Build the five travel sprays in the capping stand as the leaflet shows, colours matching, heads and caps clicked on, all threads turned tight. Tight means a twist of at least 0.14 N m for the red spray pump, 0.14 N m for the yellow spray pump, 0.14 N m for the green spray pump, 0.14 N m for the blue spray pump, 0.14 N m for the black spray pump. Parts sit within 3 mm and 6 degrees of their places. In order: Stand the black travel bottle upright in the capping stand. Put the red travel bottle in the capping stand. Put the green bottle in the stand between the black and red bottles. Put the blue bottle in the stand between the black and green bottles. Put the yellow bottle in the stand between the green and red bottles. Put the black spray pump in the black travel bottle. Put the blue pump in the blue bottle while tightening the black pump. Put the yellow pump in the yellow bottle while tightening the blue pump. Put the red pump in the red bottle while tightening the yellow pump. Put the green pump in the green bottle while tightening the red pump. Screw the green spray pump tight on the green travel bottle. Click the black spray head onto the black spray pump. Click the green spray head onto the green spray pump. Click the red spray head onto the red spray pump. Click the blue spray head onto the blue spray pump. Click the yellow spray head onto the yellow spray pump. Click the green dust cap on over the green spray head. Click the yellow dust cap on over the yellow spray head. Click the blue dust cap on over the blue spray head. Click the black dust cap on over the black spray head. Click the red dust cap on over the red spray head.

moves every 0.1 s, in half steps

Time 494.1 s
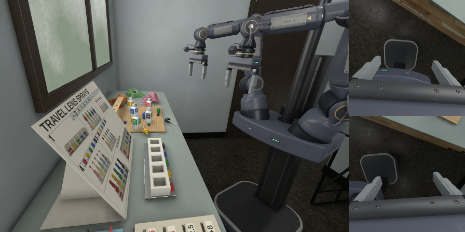C522 R534542515500600500446500584110e609465528 L567539430500600500446500584110e641467406

R504498499 L504498499
B504501498
B513502494
B527504489
B540505484
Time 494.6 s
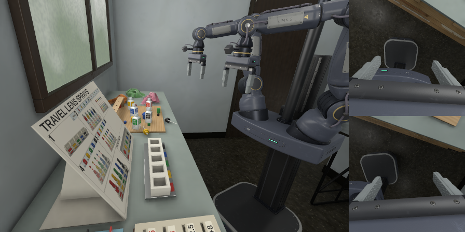C522 R530542513500600499448501585110e606465525 L562539428500600500448500585110e636467403

B551507479
B559508475
B562508473
B564508473
B563508474
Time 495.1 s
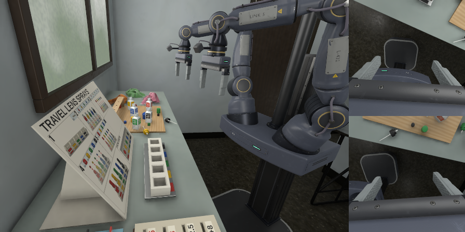C522 R510542504500600499456501590110e588465510 L533539416500600500455500590110e607467386

B559508475
B549507479
B539505483
B526503489
L504498501 B513502494
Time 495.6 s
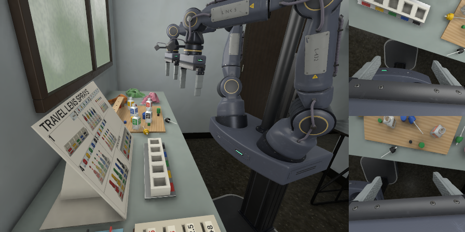C522 R495542499500600500461500592110e573465499 L514539410500600500461500592110e583467374

hold
hold
hold
hold
hold
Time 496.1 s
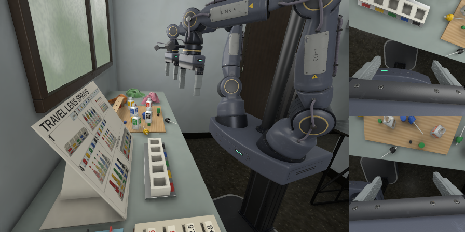C522 R495542500500600500462501592110e572465499 L514539410500600500461500592110e582467374

hold
hold
R483514494499506504460 L515502474499508504500
R458530489495512511460 L529504444497518510500
R433548482494520517460 L543506412496528517500
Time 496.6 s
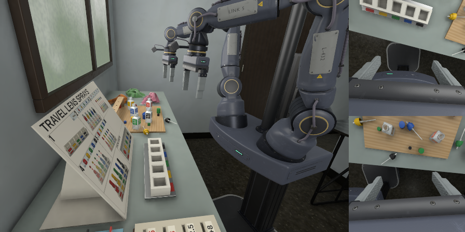C522 R490546498496600498467501594099e569466499 L517540403495600499469500595110e586466370

R419558480495524523460 L555506392495534521500
R421558482495524523460 L560508384495538523500
R432548485497522521469 L562508381497538523500
R450534488498516516500 L562508381499538522500
R467522492499510510500 L560508384499538522500
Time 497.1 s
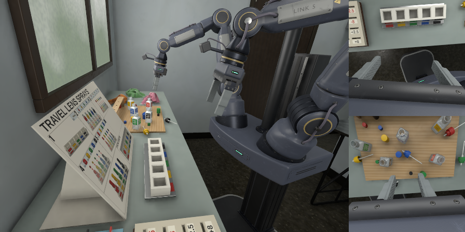C522 R472559494479598497484500599046e555468500 L532543373475597502503499600110e617466355

R483512496499506506500 L562508383501540524500
L562508385501540524500
L562508385503540522500
L562508385505540522500e571528501
L560508388507540521500
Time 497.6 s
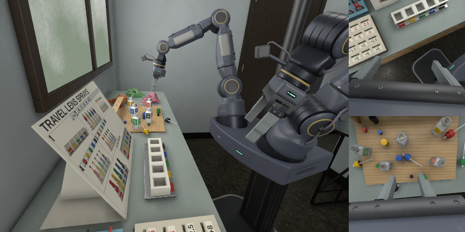C522 R471560494478597497486500599046e554468500 L548545343458589517537499593110e644473354

L561506391509540521500
L556506400508536517500
L548506415508530515500
R500500502 L535504439505522509500e470492484
L525502457503516508500e474494487
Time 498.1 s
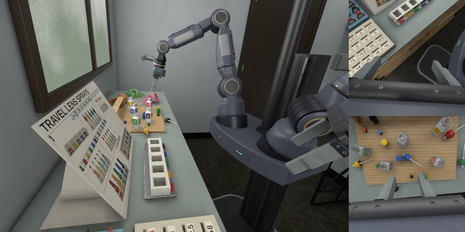C522 R470560494478597497486500599046e554468500 L560546322453581536560500580110e642473351

L513500478e483496494
hold
hold
hold
hold
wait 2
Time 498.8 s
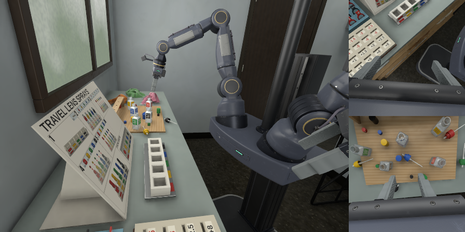C522 R471560494478597497486500599046e554468500 L560547320453581536562500579110e640473350

R502498502
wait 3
R499518474501508492500
R495536446502518484500
R490552423503524475500
R489556417501526474500
